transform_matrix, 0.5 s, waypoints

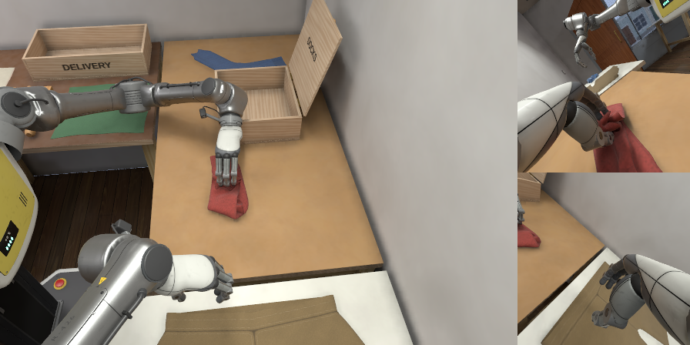R 541 -199 976, 0 0 -100, 99 17 0, 54, tips 13 16 134, 25 85 136, 7 86 135, -11 86 131. L 597 194 841, -4 -40 -92, 9 91 -40, 31, tips 15 -27 134, 25 -75 135, 6 -75 135, -11 -75 132. Base. Camera 621 -522 1697, 7 65 -76, 100 -9 1
right matrix: -0.169 0.986 0.000 0.541 0.986 0.169 -0.001 -0.199 -0.001 0.000 -1.000 0.976; gripper: 0.054; thumb: 0.013 0.016 0.134; index: 0.025 0.085 0.136; middle: 0.007 0.086 0.135; ring: -0.011 0.086 0.131
left matrix: -0.995 0.090 -0.043 0.597 0.100 0.911 -0.401 0.194 0.003 -0.403 -0.915 0.841; gripper: 0.031; thumb: 0.015 -0.027 0.134; index: 0.025 -0.075 0.135; middle: 0.006 -0.075 0.135; ring: -0.011 -0.075 0.132
base: 0.000 0.000 0.000

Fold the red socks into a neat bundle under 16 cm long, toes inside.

right matrix: -0.169 0.986 0.000 0.541 0.986 0.169 0.000 -0.199 0.001 0.000 -1.000 0.976; gripper: 0.053; thumb: 0.013 0.015 0.134
left matrix: -0.979 0.201 -0.033 0.598 0.203 0.953 -0.225 0.191 -0.013 -0.227 -0.974 0.902; gripper: 0.041; thumb: 0.014 -0.023 0.134; index: 0.025 -0.079 0.135; middle: 0.006 -0.079 0.135; ring: -0.011 -0.079 0.132
